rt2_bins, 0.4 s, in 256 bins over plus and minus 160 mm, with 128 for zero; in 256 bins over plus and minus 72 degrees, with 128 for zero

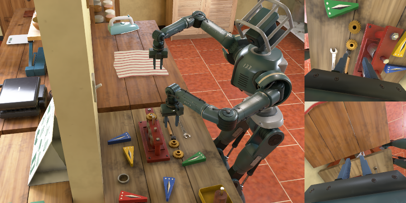R 505 -335 220, 1 0 -100, -99 13 -1, 28. L 523 130 143, 0 1 -100, 100 0 0, 45. Base. Camera 875 1459 1269, -15 -80 -58, -98 18 1

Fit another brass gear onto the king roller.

0 128 128 128 128 128 128 189 114 131 69 128 128 128 150 128 128 128
